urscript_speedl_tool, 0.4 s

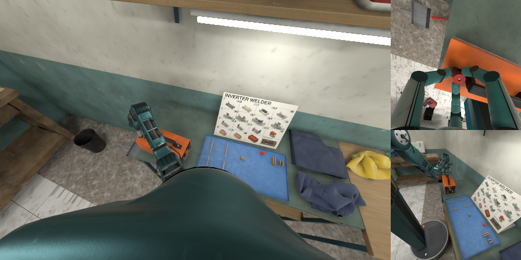R -296 656 404, 0 100 0, 87 0 -50, 26, tips 0 -19 150, 20 11 152, -20 11 152. Base. Camera 804, 0 84 54, 100 0 0

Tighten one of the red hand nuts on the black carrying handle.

speedl(in_tool([-0.017, 0.003, -0.001, 0.01, 0.00, -1.55]), a=5)
rq_move(196)
set_thumb([0.000, 0.000, 0.003])
set_index([0.004, 0.001, 0.001])
set_middle([-0.003, 0.003, 0.003])
set_base([0.000, 0.000, 0.000])
